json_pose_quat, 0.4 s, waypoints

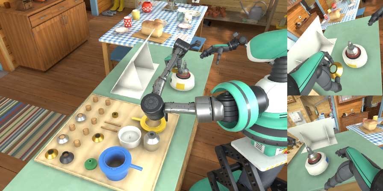R 612 -72 138, -28 71 -65, 92 39 3, 96, tips 15 -12 123, 21 106 124, 4 106 125, -13 107 122, -28 104 102. L 513 213 174, -8 -12 -99, -100 -4 9, 30, tips 15 -15 109, 16 -77 108, 6 -45 64, -10 -42 56, -22 -42 51. Base. Camera -422 748 858, 73 -27 -63, -35 -94 0
{"right": {"position": [0.612, -0.072, 0.138], "rotation": [0.339, -0.495, -0.762, -0.244], "gripper": 0.096, "thumb": [0.015, -0.012, 0.123], "index": [0.021, 0.106, 0.124], "middle": [0.004, 0.106, 0.125], "ring": [-0.013, 0.107, 0.122], "little": [-0.028, 0.104, 0.102]}, "left": {"position": [0.513, 0.213, 0.174], "rotation": [0.074, 0.722, -0.688, 0.013], "gripper": 0.030, "thumb": [0.015, -0.015, 0.109], "index": [0.016, -0.077, 0.108], "middle": [0.006, -0.045, 0.064], "ring": [-0.010, -0.042, 0.056], "little": [-0.022, -0.042, 0.051]}, "base": [0.000, 0.000, 0.000]}

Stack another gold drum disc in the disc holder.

{"right": {"position": [0.612, -0.072, 0.139]}, "left": {"position": [0.592, 0.115, 0.177], "rotation": [0.101, 0.640, -0.761, -0.022], "gripper": 0.016, "thumb": [0.017, -0.034, 0.104], "index": [0.019, -0.060, 0.102], "little": [-0.022, -0.042, 0.052]}}
